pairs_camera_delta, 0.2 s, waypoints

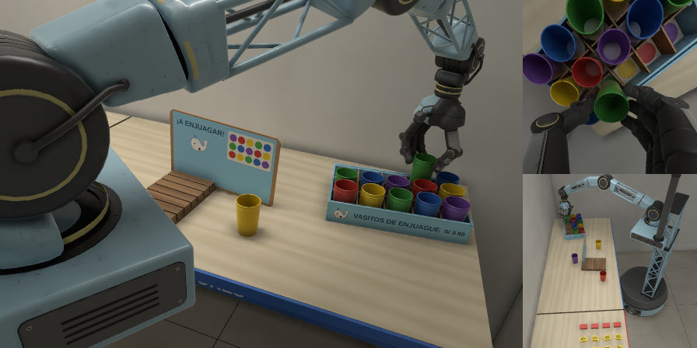R 439 -39 1045, -6 86 50, -53 -45 71, 50, tips 0 -35 175, 30 30 177, 0 38 178, -30 31 177. Base. Camera 584, 5 -87 -49

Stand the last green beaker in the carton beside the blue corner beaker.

position x=-1 y=+26 z=+14 rotation rx=-1.1 ry=+0.9 rz=-0.8 grip=-14 thumb thumb_x=+0 thumb_y=+5 thumb_z=-1 index index_x=+0 index_y=+0 index_z=+0 middle middle_x=+0 middle_y=-10 middle_z=-2 ring ring_x=+0 ring_y=+1 ring_z=+1 | base forward=+0 left=+0 turn_left=+0.0
